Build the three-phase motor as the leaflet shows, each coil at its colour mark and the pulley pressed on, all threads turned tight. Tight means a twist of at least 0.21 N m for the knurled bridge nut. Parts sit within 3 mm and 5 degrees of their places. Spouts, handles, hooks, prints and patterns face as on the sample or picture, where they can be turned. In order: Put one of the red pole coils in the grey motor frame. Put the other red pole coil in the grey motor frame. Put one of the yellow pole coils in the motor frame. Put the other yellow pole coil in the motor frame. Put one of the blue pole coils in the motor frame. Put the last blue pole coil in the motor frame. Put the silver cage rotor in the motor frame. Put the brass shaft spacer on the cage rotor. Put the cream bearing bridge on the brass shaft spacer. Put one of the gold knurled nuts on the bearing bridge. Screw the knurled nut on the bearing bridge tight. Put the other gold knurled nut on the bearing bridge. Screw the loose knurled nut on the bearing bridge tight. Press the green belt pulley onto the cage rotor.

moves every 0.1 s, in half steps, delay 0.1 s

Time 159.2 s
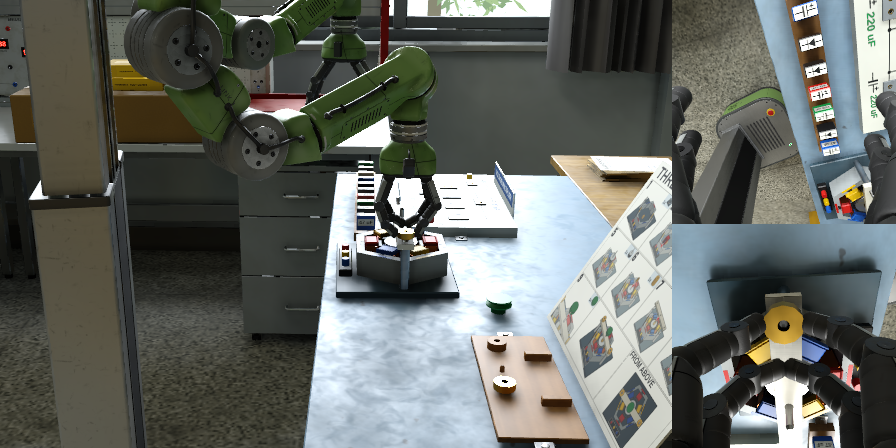C519 R529612574500600500403500524022t519481646i518519647m482506642r482494642e467566532 L502582694500600500595500469126t518574647i518426647m482426647r482574647e454543639

R512498489500614500500
R510498485500614500500
R508498485500614500500
R504498482500614500500
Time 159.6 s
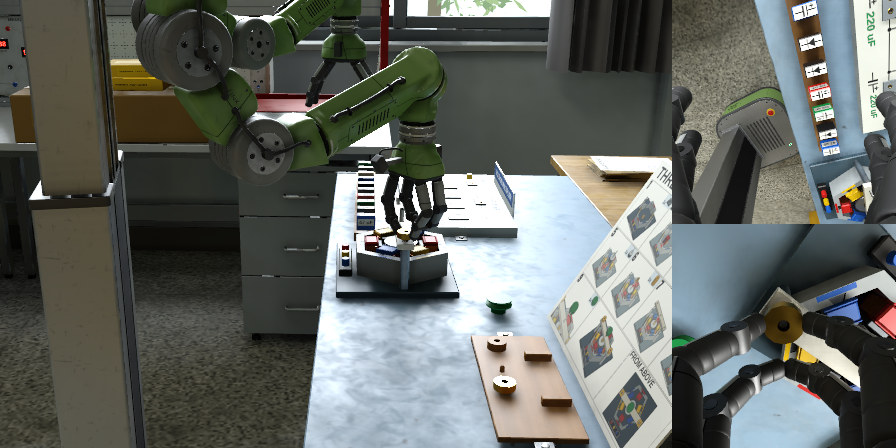C519 R532612572500600500456500590022t519481646i518519647m482506642r482494642e469568532 L502582694500600500595500469126t518574647i518426647m482426647r482574647e454543639

R501498481500614500500
R497498481500614500500
R495498482500612500500
R492498484500614500500
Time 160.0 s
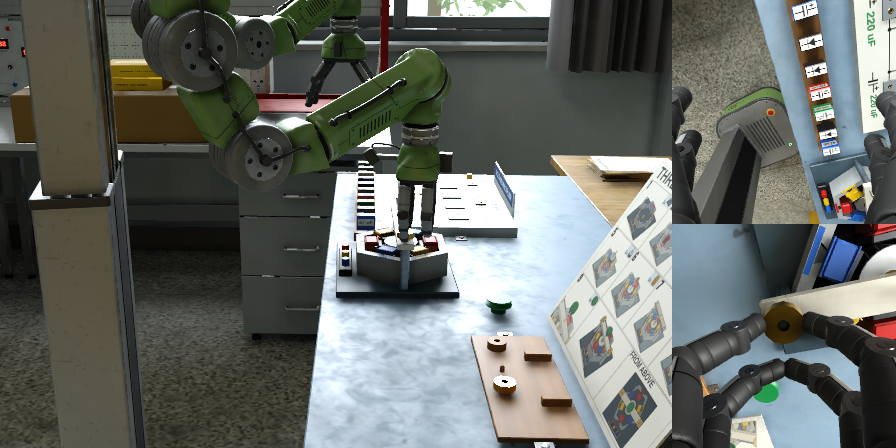C519 R532612568500600500539500592022t519481646i518519647m482506642r482494642e468570530 L502582694500600500595500469126t518574647i518426647m482426647r482574647e454543639

R487498484500616500500
R484498488500614500500
R483500493500612500500
R486500494500596500500
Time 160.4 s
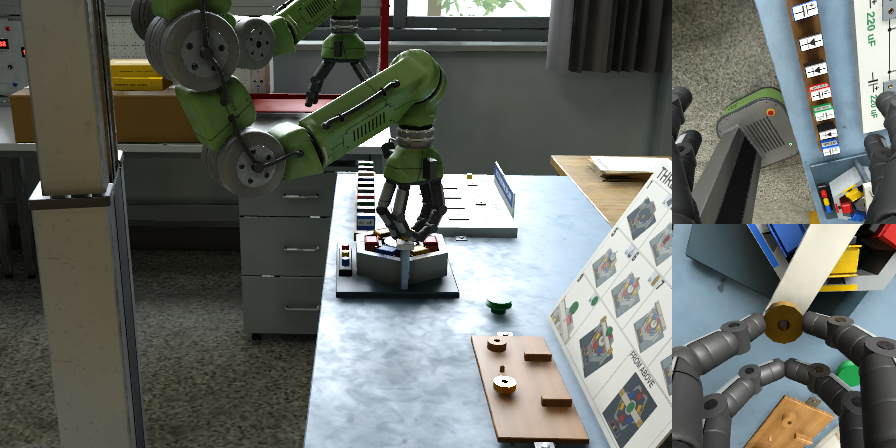C519 R529612566500600500595500530022t519481646i518519647m482506642r482494642e465572529 L502582694500600500595500469126t518574647i518426647m482426647r482574647e454543639

R489498497500566500500
R495498498500536500500
R496498497500514500500
hold
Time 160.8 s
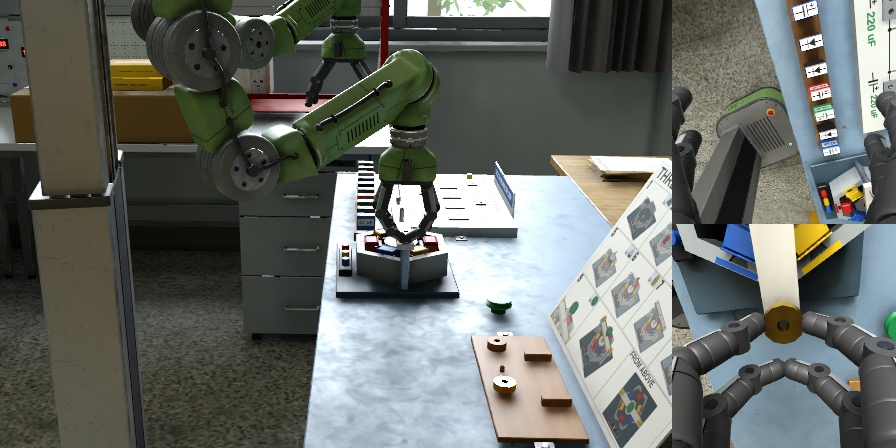C519 R527612566500600500599500488022t519481647i518519647m482506642r482494642e464572528 L502582694500600500595500469126t518574647i518426647m482426647r482574647e454543639

hold
R501498497500498500500t500513495i500482493m500493497r500507497
R501498497500494500500t500504499i500494498m500498499r500502499
R501498497500488500500t500499500i500501500m500501500r500499500
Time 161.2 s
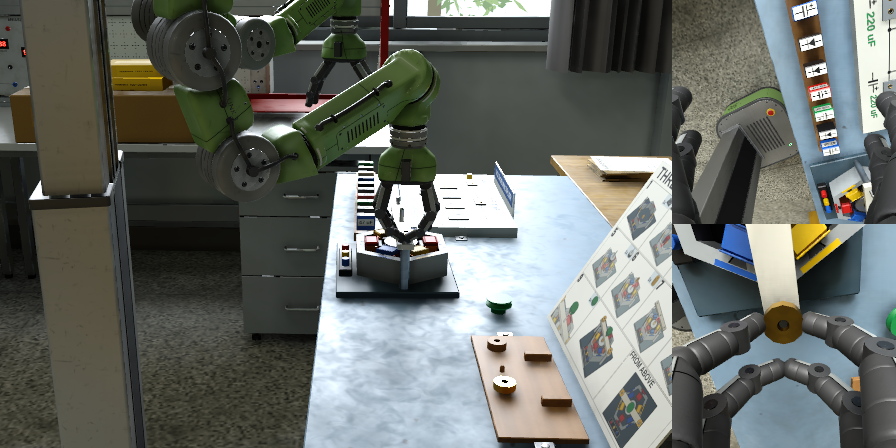C519 R527612566500600500599500488023t519480647i518519647m482506642r482494642e464572528 L502582694500600500595500469126t518574647i518426647m482426647r482574647e454543639

R503500496500478500500t500499500i500501500m500501500r500499500
R505500497500456500500t500499500i500502500m500502500r500498500
R509500500500434500500t500498500i500502500m500502500r500498500
R511498503500410500500t500495500i500505500m500508501r500492501
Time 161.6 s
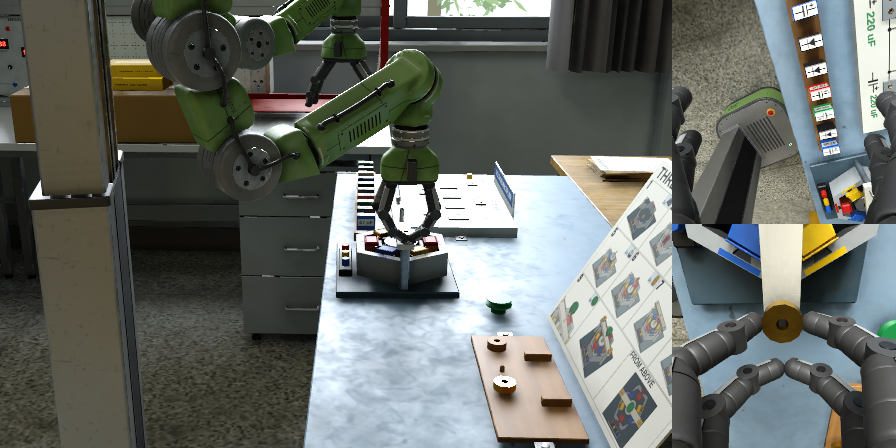C519 R529612565500600499599500514027t519478647i518521647m482508642r482492642e465572529 L502582694500600500595500469126t518574647i518426647m482426647r482574647e454543639

R513498507500392500500t500494500m500513503r500487503
R512500510501384502500t500496499m500513503r500487503
R508500511501384502500t500501500m500510503r500490503
R505498513502384499500
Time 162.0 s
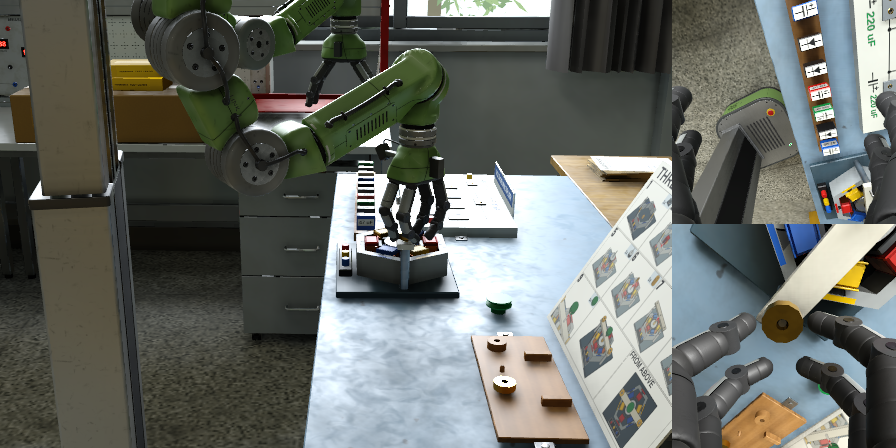C519 R532612567499600499558501581037t519472647i518526647m482520645r482479645e468570531 L502582694500600500595500469126t518574647i518426647m482426647r482574647e454543639

R503498514502382499500m500503501r500497501
R500500516500384500500m500502500r500498500
R495498516500384500500
R490498515500384500500r500499500
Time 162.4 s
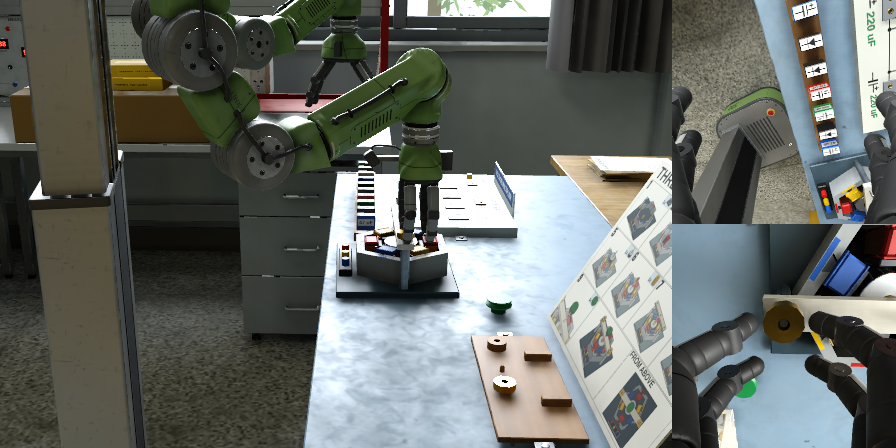C519 R532612571500600500474500597035t519475647i518526647m482525646r482475646e469568532 L502582694500600500595500469126t518574647i518426647m482426647r482574647e454543639

R488500511500384500500
R485500510500382500500
R483498507500384500500
R483498502500384500500
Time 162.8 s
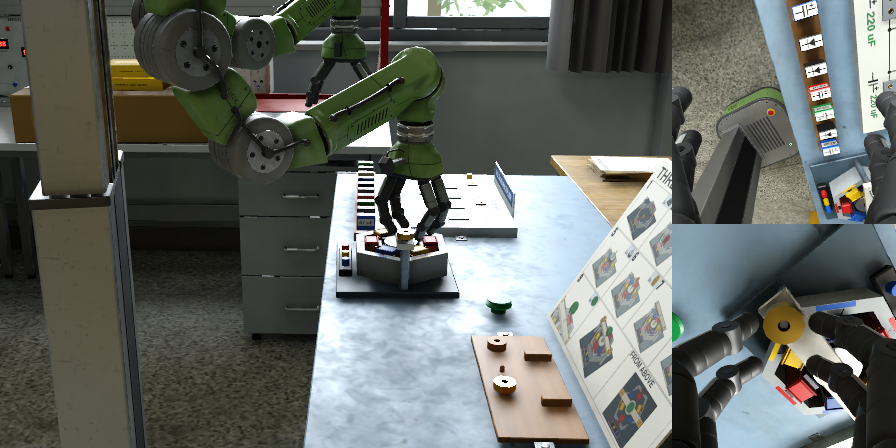C519 R530612574500600499409500541035t519475647i518526647m482525646r482475646e467566532 L502582694500600500595500469126t518574647i518426647m482426647r482574647e454543639

R481500499501384502500
R481500494501384502500
R482498492500382500500
R483498489502384499500
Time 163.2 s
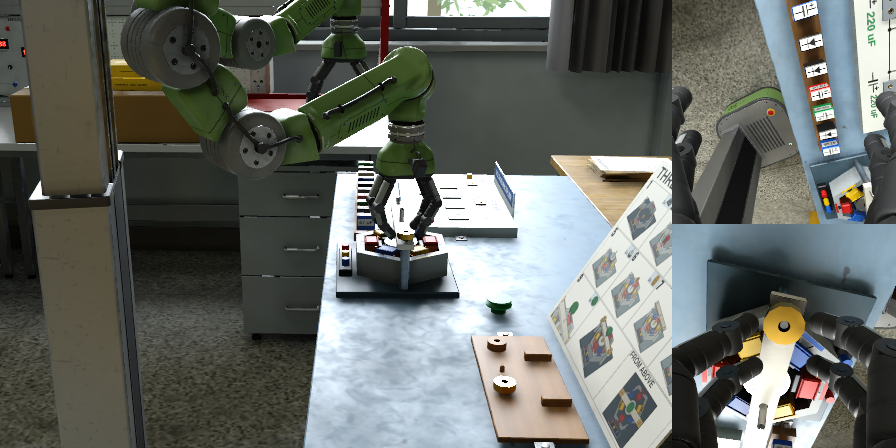C519 R526612574500600499410499456035t519475647i518526647m482525646r482475646e464564530 L502582694500600500595500469126t518574647i518426647m482426647r482574647e454543639

R485500485500384500500
R491500482500384500500
R494498480500382500500
R497500481500384500500
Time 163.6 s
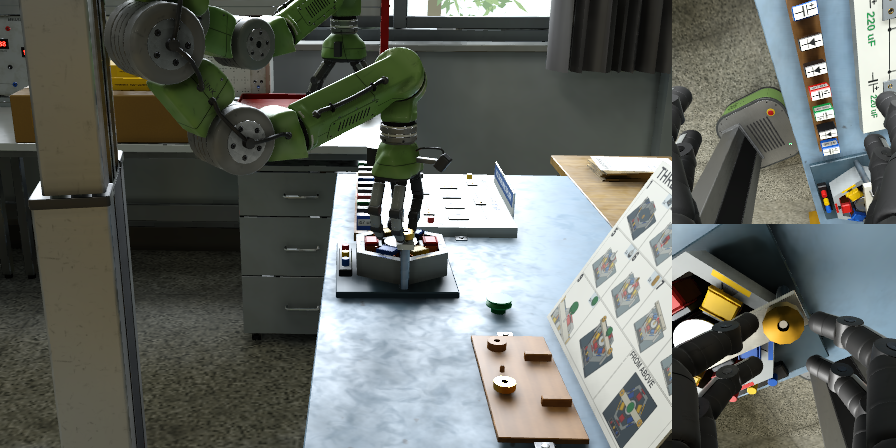C519 R524612571500600500477500403035t519475647i518526647m482525646r482475646e461562527 L502582694500600500595500469126t518574647i518426647m482426647r482574647e454543639

R501500481501384502500
R506500481500384500500
R507498483500388500500
R507498487500408500500
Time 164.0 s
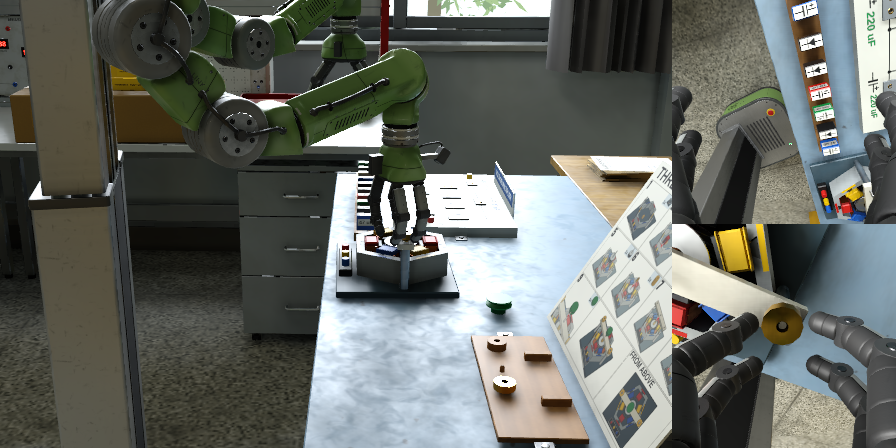C519 R525612567500600500561500420035t519475647i518526647m482525646r482475646e460558526 L502582694500600500595500469126t518574647i518426647m482426647r482574647e454543639

R505498493500436500500
R503500496500466500500e503486501 Le500502500
hold
hold
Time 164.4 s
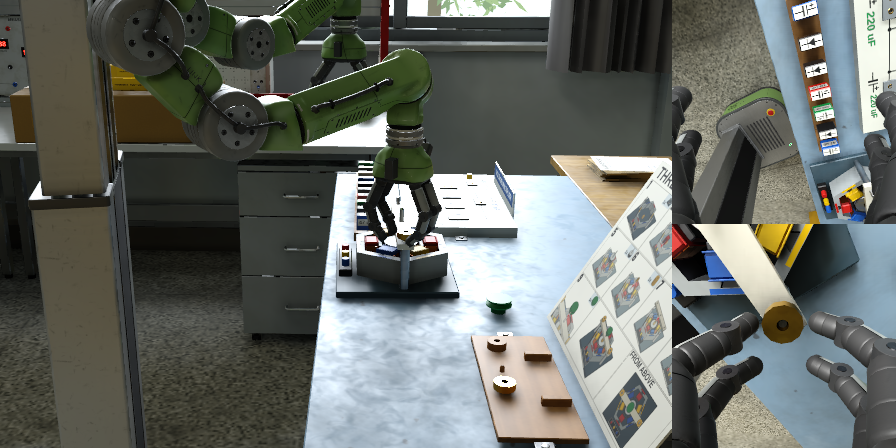C519 R526612566500600500587500451035t519475647i518526647m482525646r482475646e460556526 L502582694500600500595500469126t518574647i518426647m482426647r482574647e454544639

hold
Rt500504499i500497499m500498500r500502500
Rt500506499i500491499m500492500r500508500
R499498498t500506500i500490500m500490500r500510500
Rt500502500i500496500m500495500r500505500
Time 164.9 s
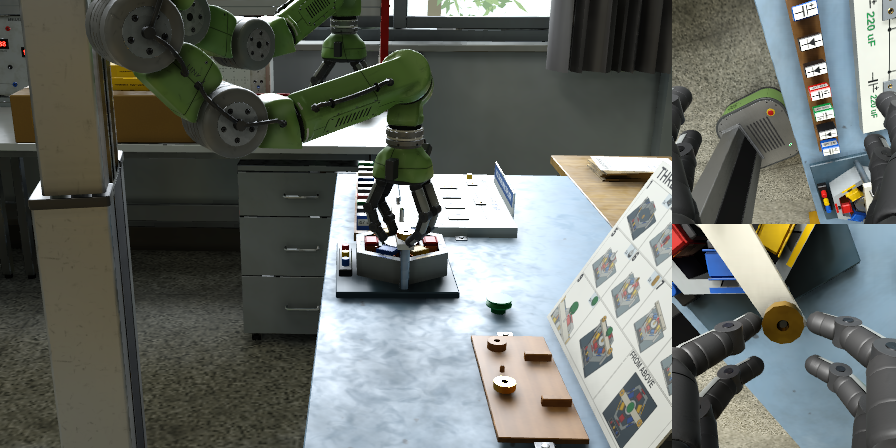C519 R526612566500600500587500451027t519479646i518521646m482521646r482479647e460556526 L502582694500600500595500469126t518574647i518426647m482426647r482574647e454544639

Rt500501500i500499500
Rt500507497i500491496m500493497r500507497
Rt500513495i500482493m500484494r500516494
Rt500517493i500476490m500480491r500521491
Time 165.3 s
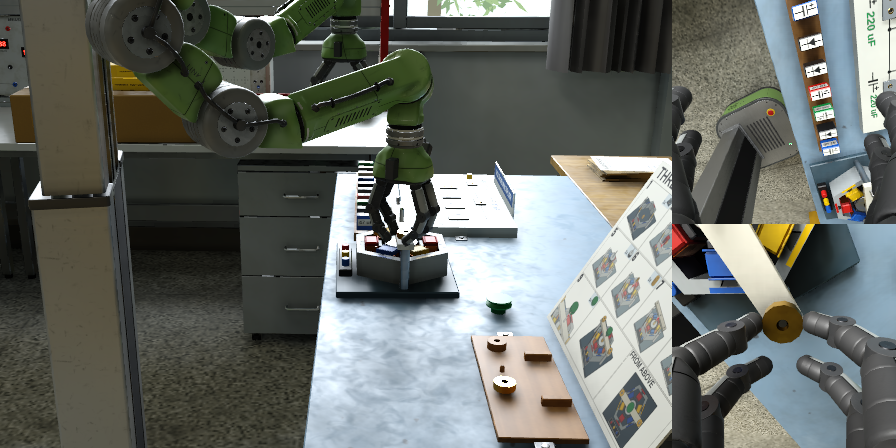C519 R526612566500600500587500451025t519479646i518520646m482514645r482486645e460556526 L502582694500600500595500469126t518574647i518426647m482426647r482574647e454544639

R497498499500502500500r500515493
R496498500500514500500t499517494i500476490
R495498503502532499500
R491498505501556497500t500517494
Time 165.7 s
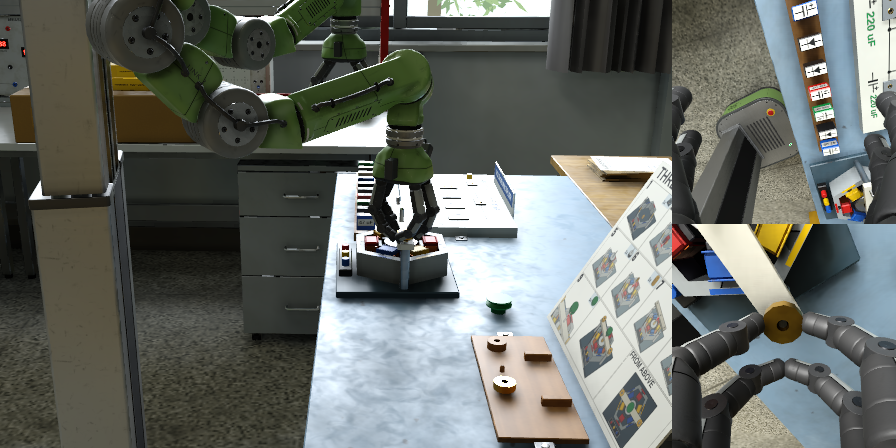C519 R525612566500600500583500444023t518481646i518519646m482506642r482495642e460557526 L502582694500600500595500469126t518574647i518426647m482426647r482574647e454544639

R490498507499576498500
R492498511500594500500
R491498514500610500500
R495498516500616500500
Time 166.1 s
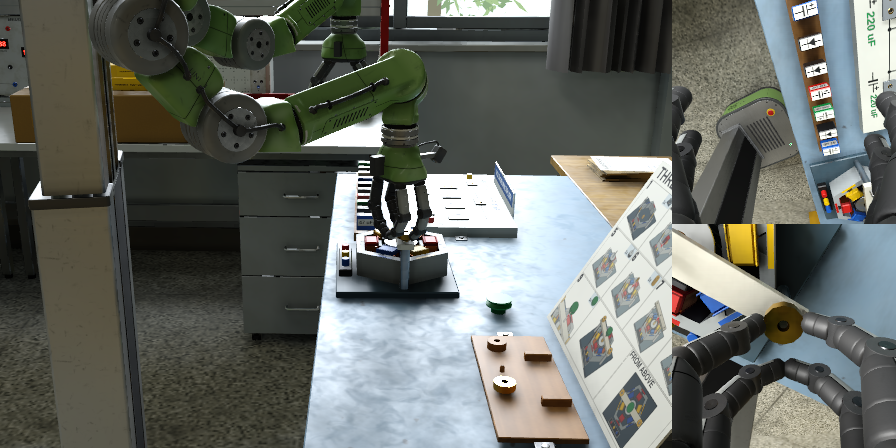C519 R524612568500600499535499406023t518481646i518519646m482506642r482495642e460559527 L502582694500600500595500469126t518574647i518426647m482426647r482574647e454544639

R500500516502616499500
R504498516502618499500
R508498514500618500500
R511500512500618500500
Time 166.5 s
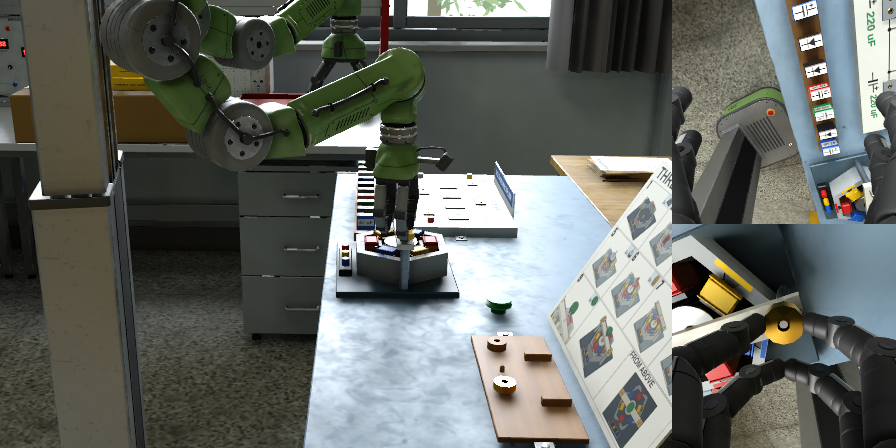C519 R524612572500600500450500414023t518481646i518520646m482506642r482495642e463562529 L502582694500600500595500469126t518574647i518426647m482426647r482574647e454544639

R512500510499618498500
R514498506499616498500
R515498503500616500500
R517498498502616499500
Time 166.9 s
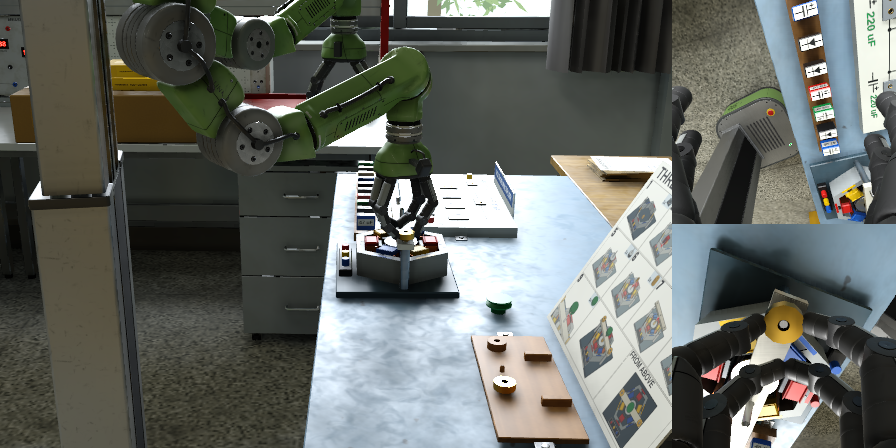C519 R527612574500600499401500484023t518481646i518520646m482506642r482495642e466564531 L502582694500600500595500469126t518574647i518426647m482426647r482574647e454544639

R515498494502616499500
R513498491500618500500
R512500489500618500500
R510500485500616500500
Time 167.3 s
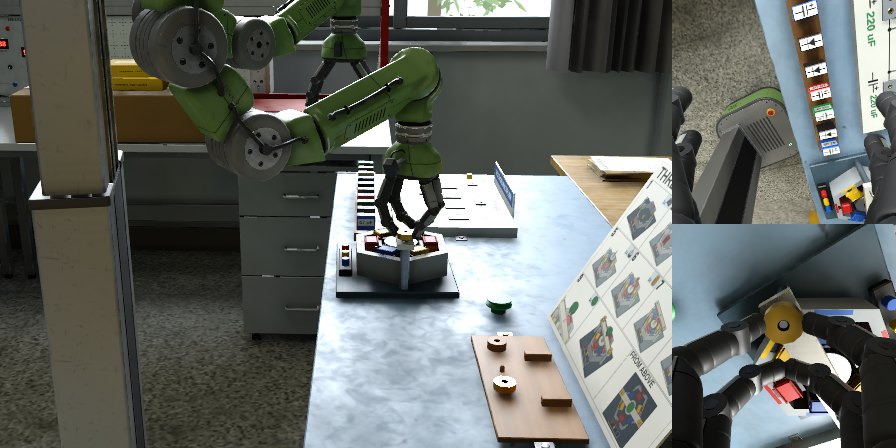C519 R531612573500600500425500567023t518481646i518519646m482506642r482495642e468566532 L502582694500600500595500469126t518574647i518426647m482426647r482574647e454544639

R507498483500616500500
R501498481500616500500
R500500482500616500500
R495500482500618500500
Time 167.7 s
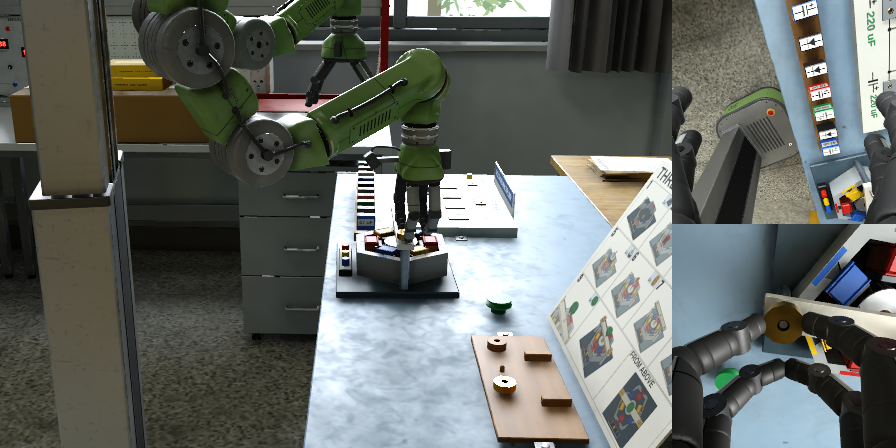C519 R532612570500600500504500600023t518481647i518519646m482506642r482495642e468568531 L502582694500600500595500469126t518574647i518426647m482426647r482574647e454544639

R491498482500618500500
R487498484500618500500
R486500487500616500500
R484500491500616500500
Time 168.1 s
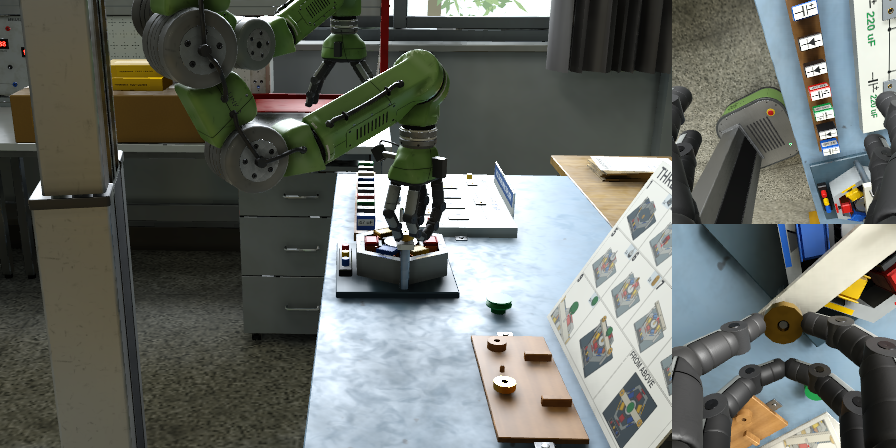C519 R531612567500600500580500560022t518481647i518519646m482506642r482495642e466570529 L502582694500600500595500469126t518574647i518426647m482426647r482574647e454544639

R483498493500612500500i499476490
R486498496500584500500i499476490
R490500498500552500500i499476490
R495500498500524500500i499476490
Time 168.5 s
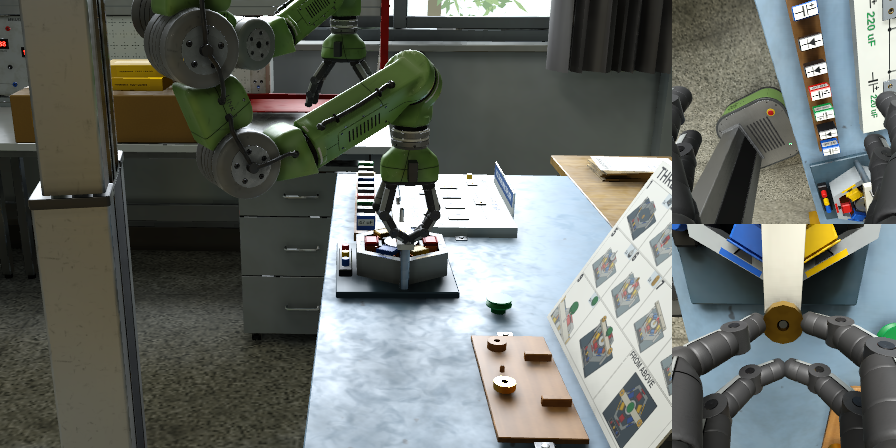C519 R528612566500600500600500493022t518481647i518519646m482506642r482495642e464571528 L502582694500600500595500469126t518574647i518426647m482426647r482574647e454544639

Ri499476490
Ri498476490
Ri498476490
R499498498t500513495i499482493m500492497r500508497
R499498498500498500500t500504499i500494498m500497499r500503499
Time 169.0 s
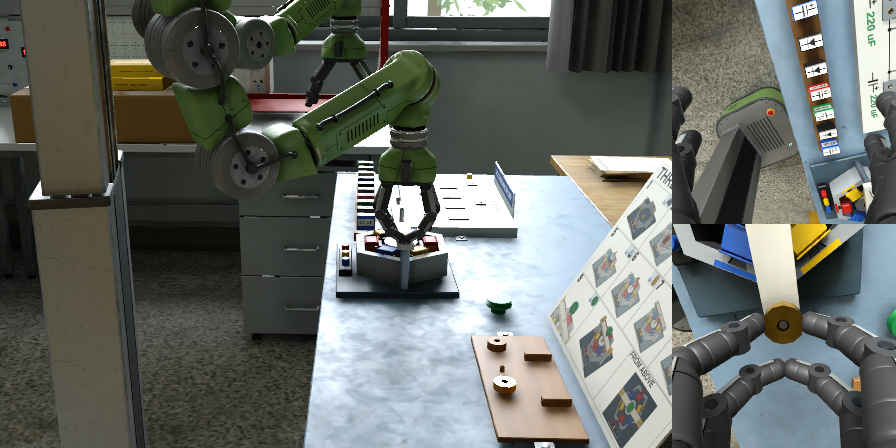C519 R527612566500600500599500487023t518481647i518519646m482506642r482494642e464571528 L502582694500600500595500469126t518574647i518426647m482426647r482574647e454544639

R499498498500494500500t500499500i500501500m500501500r500499500
R501500497500488500500t500499500i500501500m500501500
R502500499500478500500t500498500i500501500m500502500r500498500
R506498499500456500500t500498500i500502500m500502500r500498500
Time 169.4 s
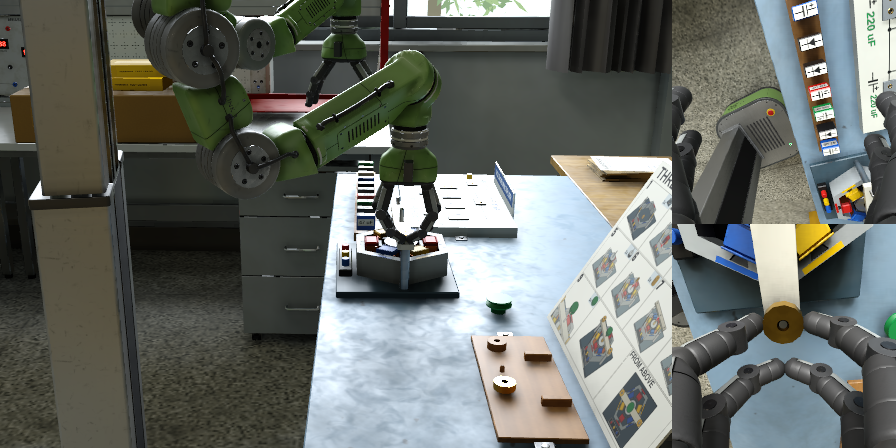C519 R528612566500600500600500497028t518478647i518522647m482508643r482493642e464571528 L502582694500600500595500469126t518574647i518426647m482426647r482574647e454544639

R509500500500434500500t500495500i500505500m500508501r500492501
R511500503500412500500t500494500i500505500m500513503r500487503
R512498505502394499500t500497499i500502500m500513503r500487503
R511498508502388499500t500501500m500510503r500490503
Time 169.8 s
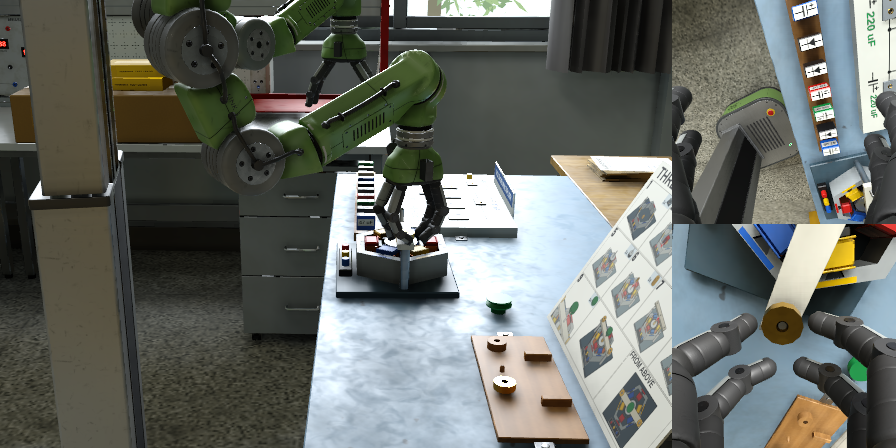C519 R531612567500600500582500557038t518472647i518526647m482519645r482481645e466570530 L502582694500600500595500469126t518574647i518426647m482426647r482574647e454544639

R510500510500386500500t500502500r500494502
R508498514500386500500m500503501r500496501
R504498516500386500500m500502500
R500498516500386500500
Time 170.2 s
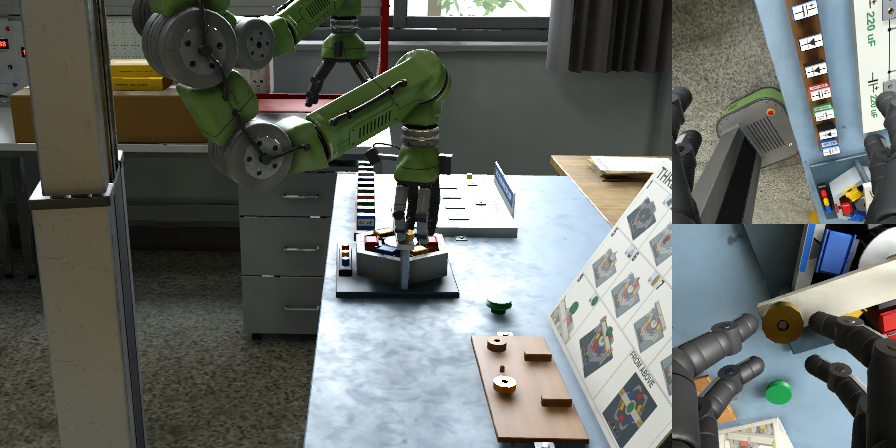C519 R532612570500600499510501600035t518474647i518526647m482525647r482475647e468568531 L502582694500600500595500469126t518574647i518426647m482426647r482574647e454544639

R494498514500386500500
R491500514500386500500
R489500513500386500500
R485498510501386502500
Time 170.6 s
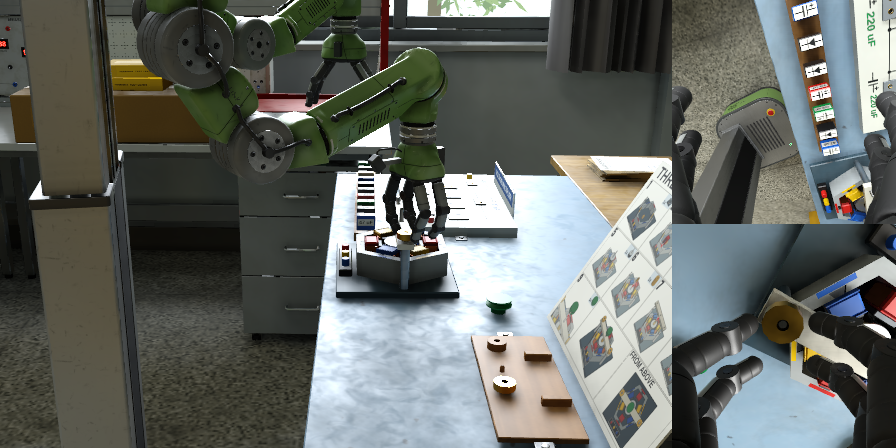C519 R531612573500600499431501572035t518474647i518526647m482525646r482475647e468566532 L502582694500600500595500469126t518574647i518426647m482426647r482574647e454544639

R483498507501386502500
R483500502502388499500
R481500499502386499500
R480500497500386500500
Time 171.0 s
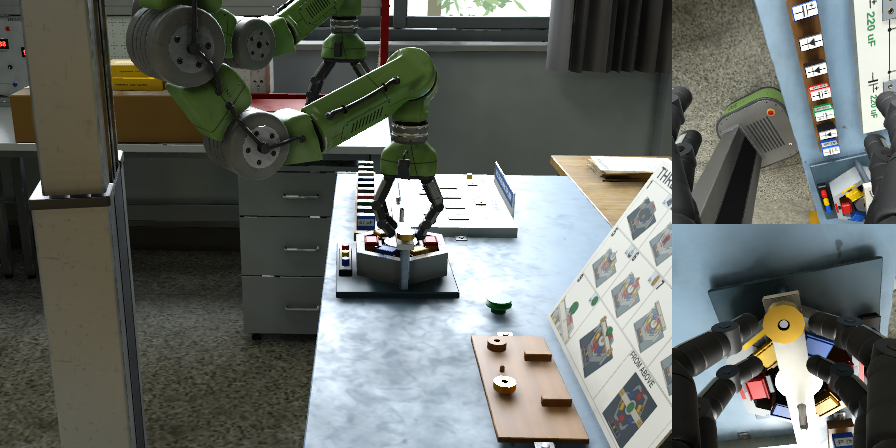C519 R528612575500600500400500494035t518474647i518526647m482525646r482475647e466565531 L502582694500600500595500469126t518574647i518426647m482426647r482574647e454544639

R483498493500386500500
R484498488500386500500
R485500485500386500500
R489500483500388500500
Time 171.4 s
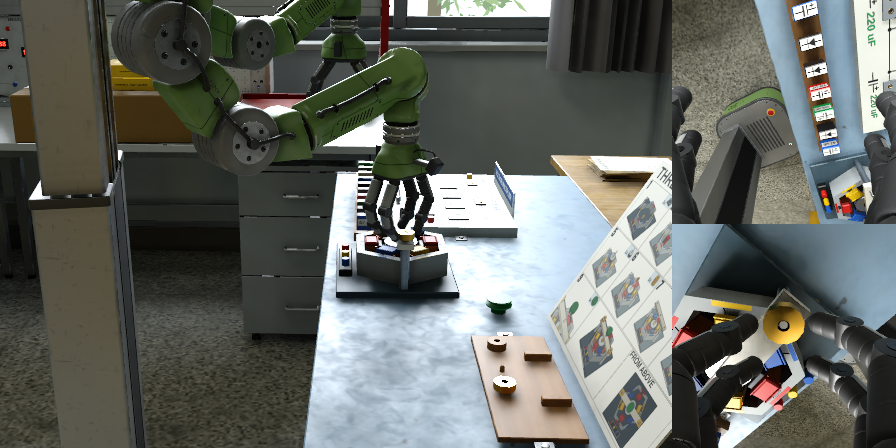C519 R524612573500600500440500420035t518474647i518526647m482525646r482475647e462563529 L502582694500600500595500469126t518574647i518426647m482426647r482574647e454544639

R493498483500386500500
R495498482500386500500
R499500480500386500500
R503500480500386500500
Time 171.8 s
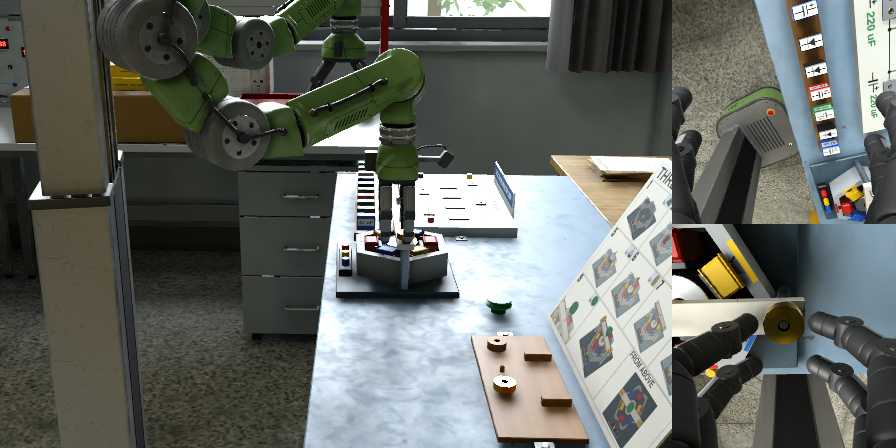C519 R524612569500600500521500402035t518474647i518526647m482525646r482475647e460560527 L502582694500600500595500469126t518574647i518426647m482426647r482574647e454544639

R507498483500390500500
R505500488500412500500
R505500493500436500500
R502500495500466500500
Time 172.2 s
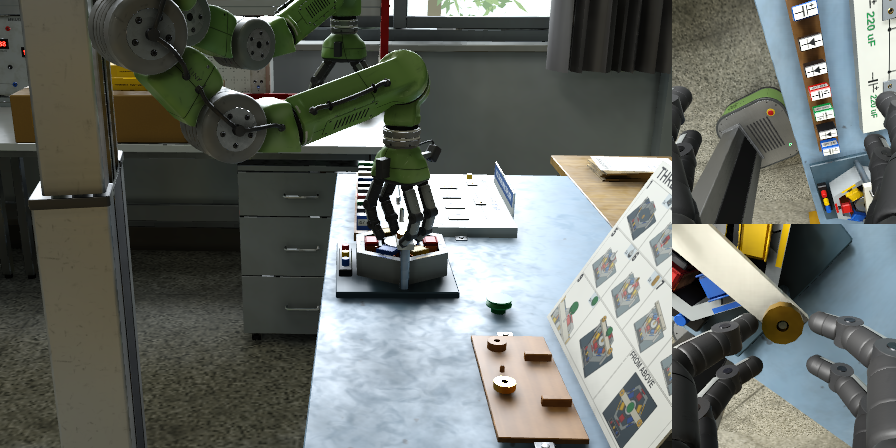C519 R525612567500600500577500437035t518474647i518526647m482525646r482475647e460558526 L502582694500600500595500469126t518574647i518426647m482426647r482574647e454544639

R501498497500490500500
hold
R499498498500500500500
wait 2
Rt500503500i500497500m500498500r500503500
